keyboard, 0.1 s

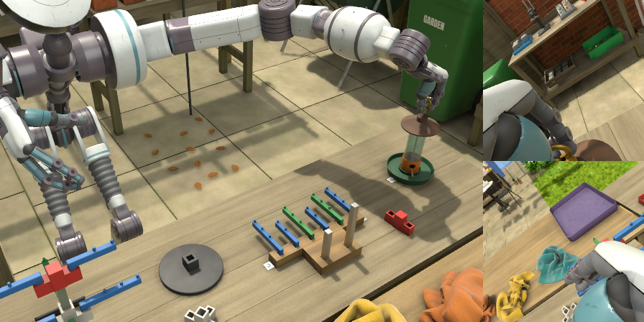R -328 628 854, 82 51 26, 7 36 -93, 119, tips 21 -14 152, 30 130 154, 6 130 155. L 542 822 1340, 2 100 9, -77 7 -63, 8, tips 21 -42 153, 34 -70 155, 9 -71 154. Camera 1079, 0 61 79, 100 0 0

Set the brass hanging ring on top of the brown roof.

L> f1 x8
